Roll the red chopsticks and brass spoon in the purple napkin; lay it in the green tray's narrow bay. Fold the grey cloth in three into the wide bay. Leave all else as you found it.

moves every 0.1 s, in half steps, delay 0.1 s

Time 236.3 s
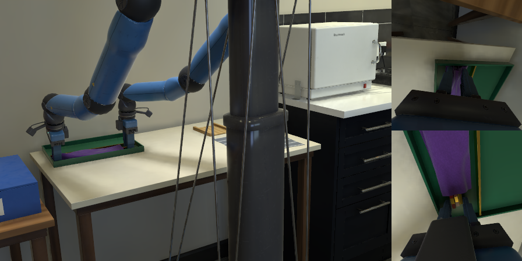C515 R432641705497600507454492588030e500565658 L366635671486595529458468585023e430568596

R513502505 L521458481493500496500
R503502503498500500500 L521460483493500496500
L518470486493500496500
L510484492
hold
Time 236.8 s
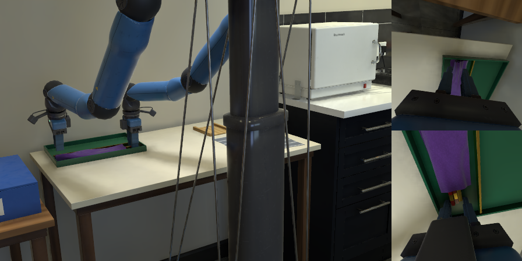C515 R434641706498600505454495589030e500565659 L371626666489596524457474586023e432571594

hold
R502502500500500498470
hold
hold
hold
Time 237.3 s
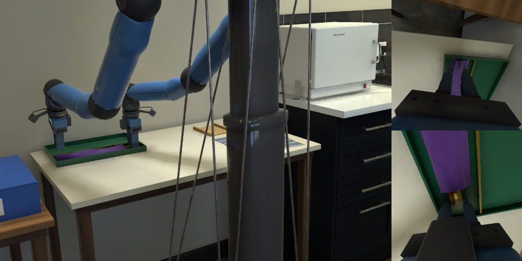C515 R434641706498600505454495589030e500565660 L372625666489597523457474587023e432571594

hold
R500500500
hold
hold
L500498500
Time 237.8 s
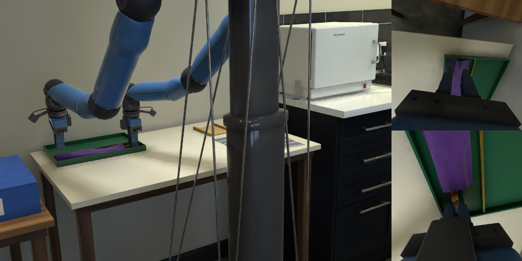C515 R434641706498600505454495589013e500565660 L372625666489597523457474587023e432571594

hold
hold
hold
hold
hold
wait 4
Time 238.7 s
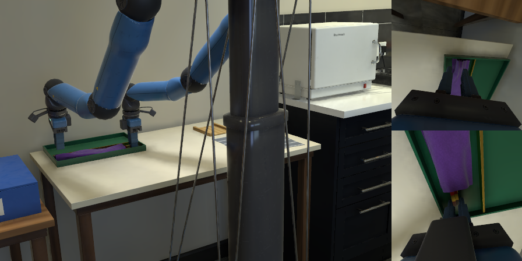C515 R434641706498600505454495589012e500565660 L372625666489597523457474587023e432571594

hold
hold
hold
hold
hold
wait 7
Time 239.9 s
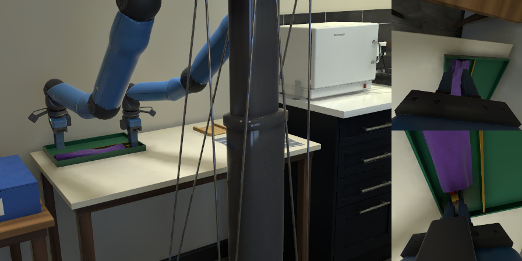C515 R434641706498600505454495589012e500565660 L372625666489597523457474587023e432571594

hold
hold
hold
hold
hold
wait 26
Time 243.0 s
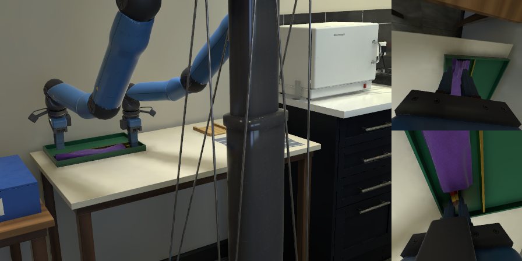C515 R434641706498600505454495589012e500565660 L372625666489597523457474587023e432571594

hold
hold
hold
hold
hold
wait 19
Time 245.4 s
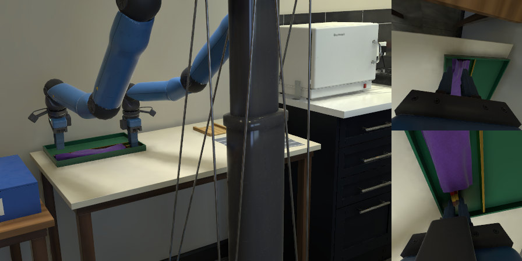C515 R434641706498600505454495589012e500565660 L372625666489597523457474587023e432571594

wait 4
R502498500500496502511
R502498500498494501500
hold
R501498502
R505498503
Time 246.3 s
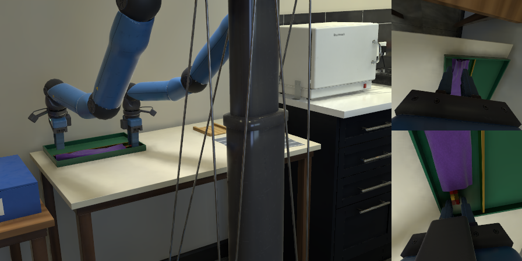C515 R435641706498600504451496587023e500565660 L372625666489597523457474587023e432571594

R509498504
R513498505
R513500505
R507500504
hold
